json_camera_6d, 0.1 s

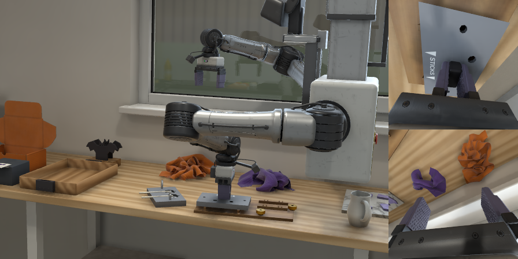R 59 -177 2110, -4 98 17, -77 -14 63, 94. L 101 217 1827, -3 98 17, -19 16 -97, 18. Base. Camera 577, 3 -98 -17
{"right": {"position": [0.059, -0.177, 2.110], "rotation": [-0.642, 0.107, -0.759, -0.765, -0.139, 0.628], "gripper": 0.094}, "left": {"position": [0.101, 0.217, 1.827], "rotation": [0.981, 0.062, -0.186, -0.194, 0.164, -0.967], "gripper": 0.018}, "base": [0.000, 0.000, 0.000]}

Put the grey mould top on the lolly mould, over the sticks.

{"right": {"position": [0.059, -0.177, 2.110], "rotation": [-0.642, 0.108, -0.759, -0.765, -0.139, 0.628], "gripper": 0.094}, "left": {"position": [0.101, 0.213, 1.827], "rotation": [0.981, 0.062, -0.186, -0.194, 0.164, -0.967], "gripper": 0.000}, "base": [0.000, 0.000, 0.000]}
